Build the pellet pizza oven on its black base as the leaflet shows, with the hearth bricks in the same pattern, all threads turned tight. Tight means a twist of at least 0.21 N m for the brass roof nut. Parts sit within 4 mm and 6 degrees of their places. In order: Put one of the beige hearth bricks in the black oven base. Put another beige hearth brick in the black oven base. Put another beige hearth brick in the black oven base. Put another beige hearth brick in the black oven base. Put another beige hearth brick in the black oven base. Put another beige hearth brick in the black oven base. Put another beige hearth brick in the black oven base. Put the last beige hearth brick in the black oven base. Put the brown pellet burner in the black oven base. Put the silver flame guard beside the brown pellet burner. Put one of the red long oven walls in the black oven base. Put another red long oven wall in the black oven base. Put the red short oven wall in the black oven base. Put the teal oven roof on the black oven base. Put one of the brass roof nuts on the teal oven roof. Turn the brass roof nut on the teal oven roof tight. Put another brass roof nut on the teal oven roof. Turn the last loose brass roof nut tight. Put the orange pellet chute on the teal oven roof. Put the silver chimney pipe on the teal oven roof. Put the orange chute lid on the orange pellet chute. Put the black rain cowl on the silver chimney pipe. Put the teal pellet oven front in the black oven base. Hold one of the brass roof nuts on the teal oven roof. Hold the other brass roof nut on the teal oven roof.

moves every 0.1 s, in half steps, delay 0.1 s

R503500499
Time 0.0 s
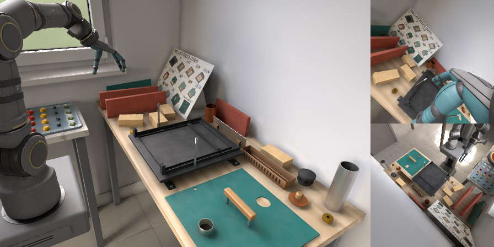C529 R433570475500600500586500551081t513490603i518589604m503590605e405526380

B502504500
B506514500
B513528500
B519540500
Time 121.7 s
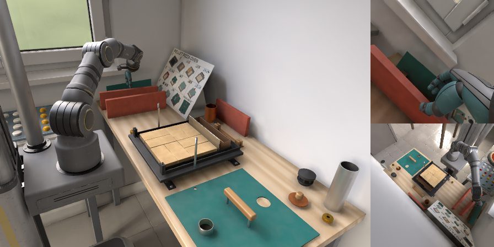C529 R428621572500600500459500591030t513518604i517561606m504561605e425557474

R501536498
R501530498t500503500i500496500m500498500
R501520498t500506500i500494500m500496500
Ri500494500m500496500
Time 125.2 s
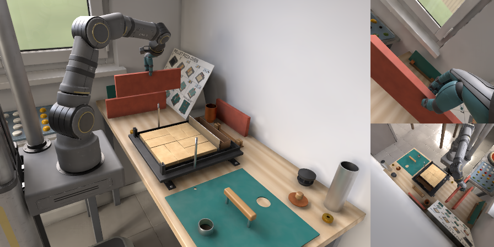C529 R463589530500600500453500588013t513526604i518551606m504552605e432533446

R589472389500496500500
R589472389500496500500
R588474390
R583478397500496500500
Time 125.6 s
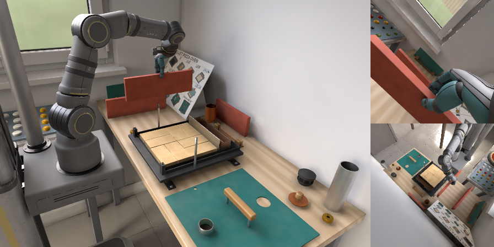C529 R479585510500600500451500587013t513526604i518551606m504552605e435531439

R573488410
R559496428
R538500454
R520498474
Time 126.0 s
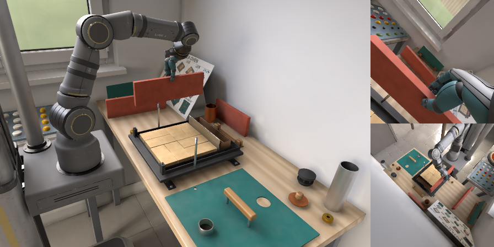C529 R489584498500600500450500587013t513526604i518551606m504552605e438531437

hold
R502496496
hold
hold
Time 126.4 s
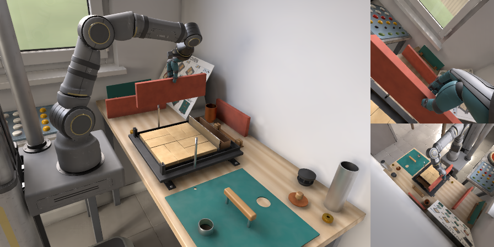C529 R490584497500600500450500587013t513526604i518551606m504552605e438531437

hold
R500498500502500501500
R502508501504500502500
R502540501
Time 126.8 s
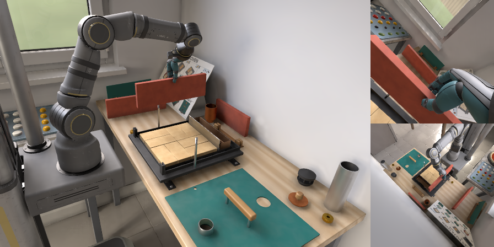C529 R490584497500600501450499587013t513526604i518551606m504552605e438532437

R503576499504500502500
R501604498e512508518
R499612497e514512524
R499606497
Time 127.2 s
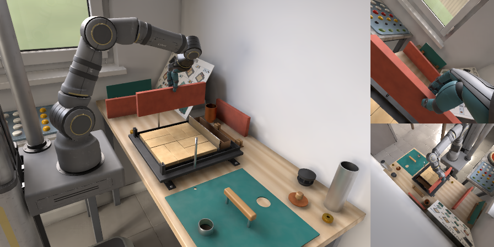C529 R490599497499600502450497587013t513526604i518551606m504552605e440533439

R499592497
R498566495
R497542492
R498520486
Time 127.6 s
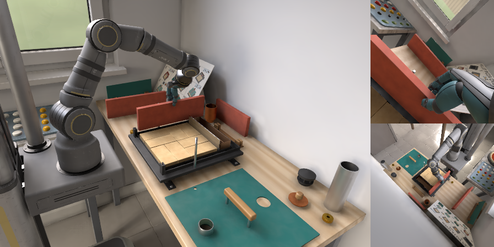C529 R490612497499600502450497587013t513526604i518551606m504552605e442535442

R499510482
R500506485
R501508492
R503506503
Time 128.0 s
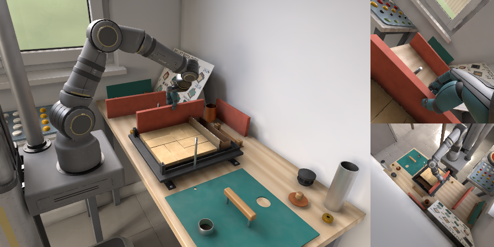C529 R490614495499600502450497587013t513526604i518551606m504552605e442534441

R504502511
R503500512
R500500509
R501502503
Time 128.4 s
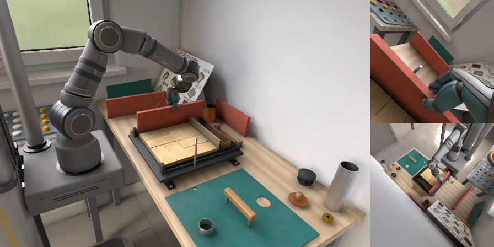C529 R490615496499600502450497587013t514526604i518551606m504552605e443535442

R500504500
R502506496
R500508496
hold
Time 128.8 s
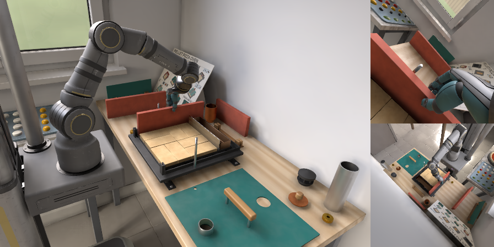C529 R490616496499600502450497587013t514526604i518551606m504552605e444536443

R501502498
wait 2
R503502499t500508498i499494498m500498499
Rt500499500i500499500m500500501
Ri500501500m500501500
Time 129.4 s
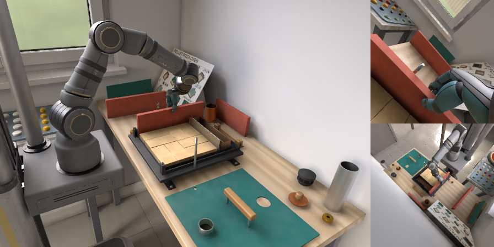C529 R490617496499600502450497587015t514525605i518551606m504552605e444536443

Rt500499500i500502500m500502500
Rt500499500i500502500m500503500
Rt500498500i500503500m500503500
Rt500495500i500507499m500504500
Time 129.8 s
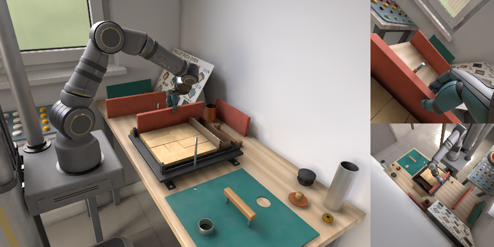C529 R490617496499600502450497587018t514523605i518554606m504555605e444536443

Rt499496500i500505499
Rt499498500
hold
R500488500
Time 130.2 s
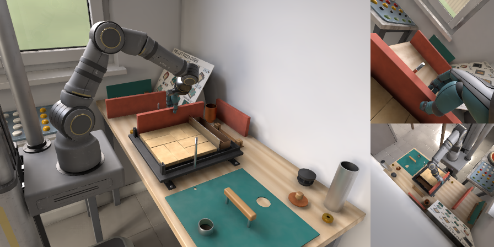C529 R490617496499600502450497587026t513520605i518559605m504558605e444536443

R500468500
R492446508
R479430523
R459430547t500498500i500502500m500503500
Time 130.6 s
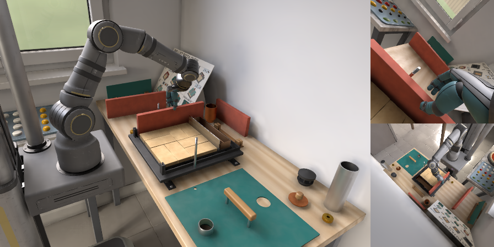C529 R489611497499600502450497587026t513520605i518559605m504558605e442534441

R436442574498502499500
R419462593i500501500
R407478605
R403490610
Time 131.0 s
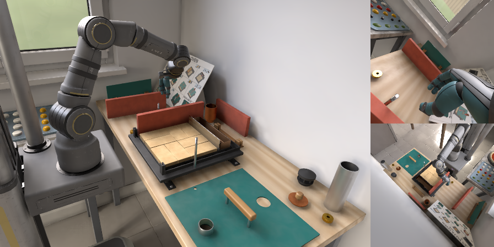C529 R478603510499600501451499587030t513518605i518561605m504561605e436532441

R403496610500502500500
R403498610
R403500610500502500500
R405502611500502500500e477520551
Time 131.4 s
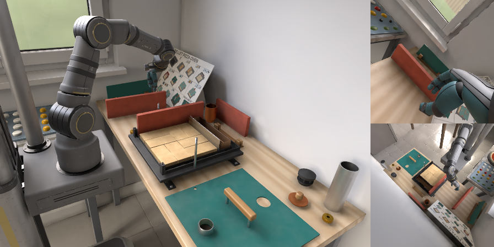C529 R464603525500600501452499587030t513518605i518561605m504561605e434533444

R405510611
R410528604500502500500
R417550592
R435568572500502500500
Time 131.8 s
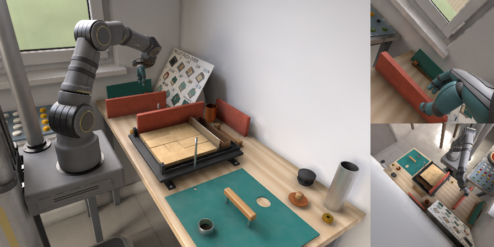C529 R447607544500600500452500588030t513518605i518561605m504561605e430538455

R459576547
R478566525
R491542509
hold
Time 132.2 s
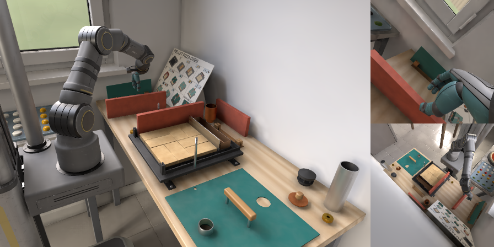C529 R442617551500600499453500588030t513518605i518561605m504561605e430542460

hold
hold
hold
hold
R501512498
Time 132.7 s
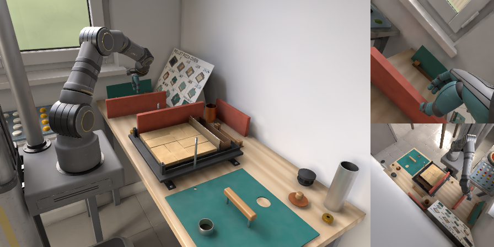C529 R442618551500600500453500588030t513518605i518561605m504561605e430543461

R503526499
R503536499
R503540499
R503534499
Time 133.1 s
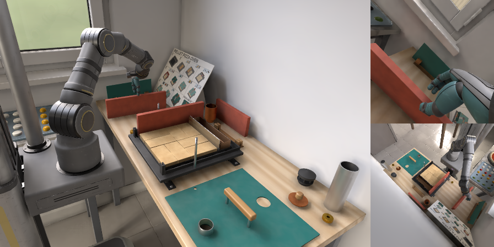C529 R442623551500600500453500588030t513518605i518561605m504561605e431544463

R501530498t500504500i500497500m500497500
R501520498t500506500i500495500m500495500
Rt500506500i500495500
Rt500505500i500495500m500495500
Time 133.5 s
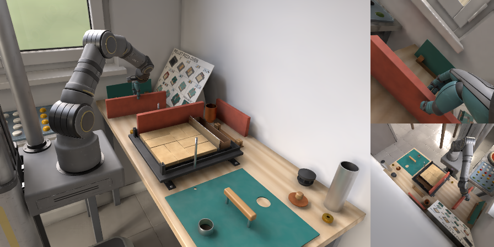C529 R442627551500600500453500588023t513522605i518557605m504558605e432545463

Rt500505500i500495500m500495500
R501500498t500505500i500495500m500495500
Rt500500499m500495500
Rt500504499i500497499m500499499
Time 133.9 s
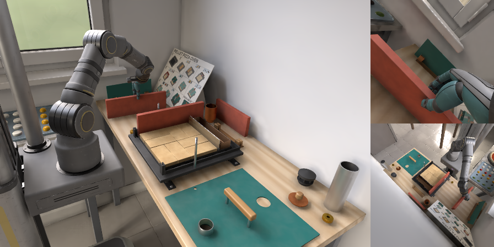C529 R442627551500600500453500588015t513525605i518553606m504553606e432545464

Rt501510497i499494498m500498499
Rt501517495i499492497m500497498
Rt501517495i499491497m500496498
Ri500490497m500495498
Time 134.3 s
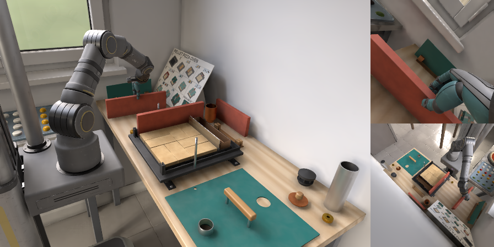C529 R442627551500600500453500588013t513526604i517552605m504553605e432545464

hold
Rt502515495
hold
R501496498
R501480498
R503456499
R503424499
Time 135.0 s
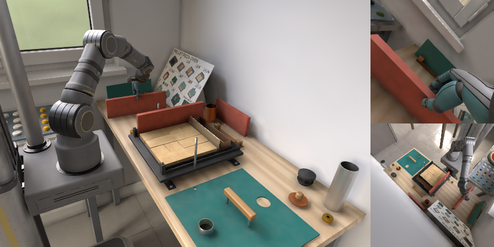C529 R442627551500600499453500588013t513527605i518552606m504553605e431545463

R504392495
R507368490
R512354483e481468465
R519350473e486468463
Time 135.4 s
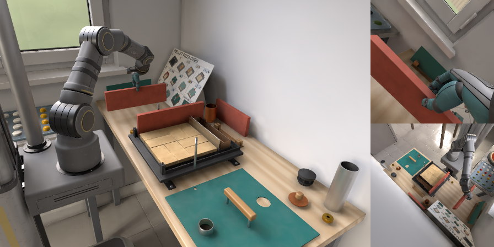C529 R442611550500600500453500588013t513527605i518552606m504553605e429540458

R526356461
R541370442
R557388422500498500500
R569420404
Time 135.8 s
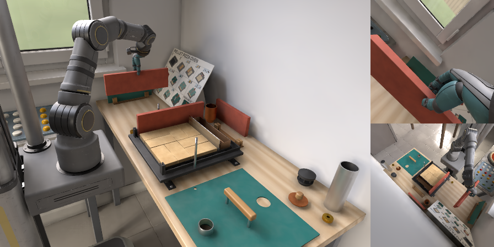C529 R446591546500600500453500588013t513527605i518552606m504553605e428536453

R577450390
R583474384
R587488379
R588494377
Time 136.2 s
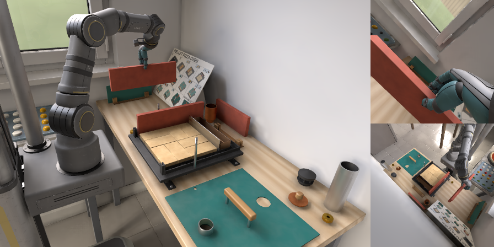C529 R459581528500600500452500588013t513527605i518552606m504553605e430530441

R588498375498498499500
R588498377
R588496377
R588496377
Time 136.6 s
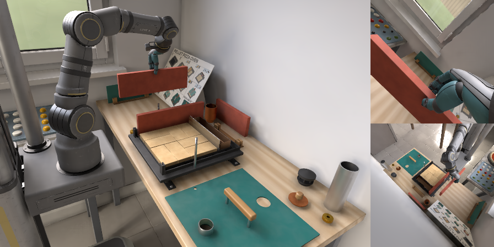C529 R473582509500600500452500587013t513527605i518552606m504553605e431529434

R588496377
R588496377499498502500
R587496379
R589496380
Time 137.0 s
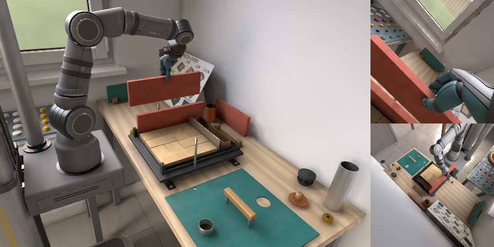C529 R487582490500600500451500587013t513527605i518552606m504553605e434529432

R587496379e542514508
R588496377
R588496377
R587496379
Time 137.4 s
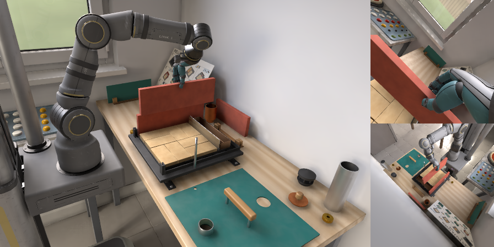C529 R501582471499600500451500587013t513527605i518552606m504553605e442532433

R587496379498498499500
R583498382
R579502386
R568508401
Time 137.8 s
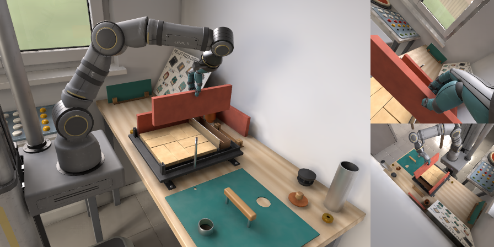C529 R515581452499600500450500587013t513527605i518552606m504553605e454538432

R555512421
R535510450
hold
R505500489
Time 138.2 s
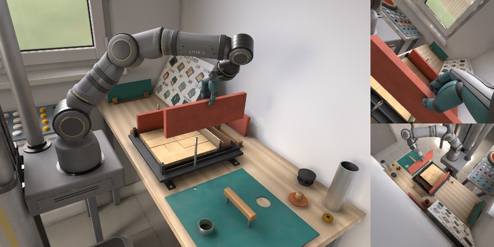C529 R523584440499600499450500587013t513527605i518552606m504553605e462543428

hold
hold
R500496500
hold
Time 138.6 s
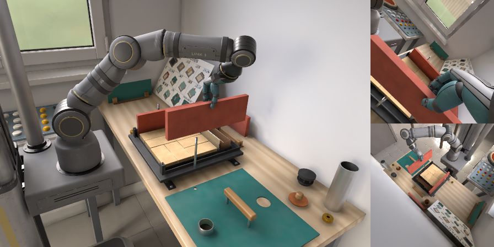C529 R523584439500600499450500587013t513527605i518552606m504553605e462543428

R500498500504500502500
R500506500i499489496
R501540498505498502500
R500576500e504508515
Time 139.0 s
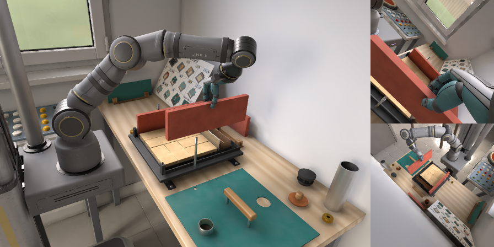C529 R524584440499600500450499587013t513527605i518552606m504553605e463544428

R498604499
R498612499500500500500
R498604499
R498592499
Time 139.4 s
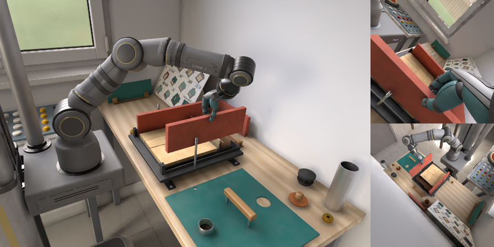C529 R524599440498600502449497586013t513526605i518552606m504553605e464545430

R496566498
R492542499
R488520501
R484510506
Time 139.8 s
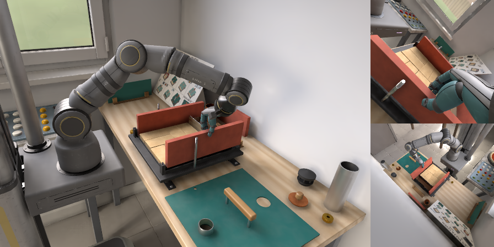C529 R523612440498600502449498586013t513526605i518552606m504553605e465547431

R489506506
R494508504
R504506500
R512504497
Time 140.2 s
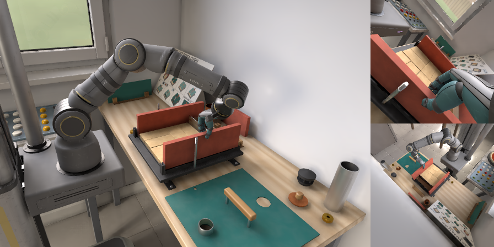C529 R521614440498600502449498586013t513526605i518552606m504553605e464546432

R513500495
R509500495
R503502497
R500504500
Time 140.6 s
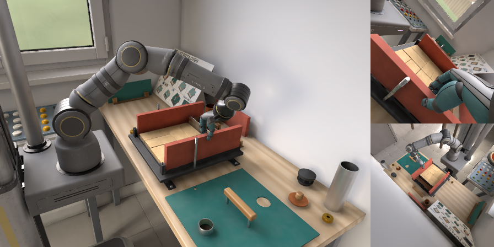C529 R523615440498600502449498586013t513526605i518552606m504553605e466548431

R497506501
R497508501
hold
hold
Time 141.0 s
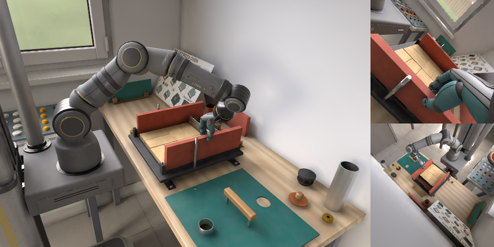C529 R523617440498600502449498586013t513526605i518552606m504553605e466548432

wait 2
R500502500t500507498i500494498m500497499
Rt499500500i500499500m500499500
Rt500499500i500501500m500501500
Rt500499500i500502500m500502500
Rt500498500i500502500m500503500
R500500500t500497500i500503500m500503500
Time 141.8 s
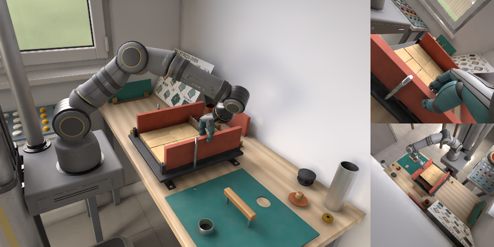C529 R523617440499600502449498586018t513524605i518554606m504555605e466548432

Rt500496500i500505500m500505500
Rm500503500
hold
hold
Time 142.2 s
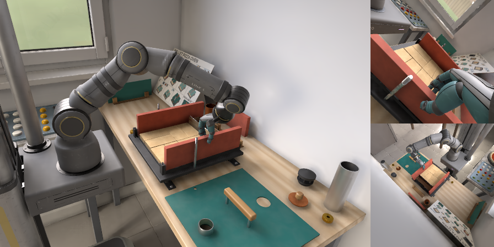C529 R523617440499600502449498586026t513521605i518559606m504559605e466548432

hold
Ri500499500
R500488500
R500468500
R508454517502510501500
R522454545505526502500
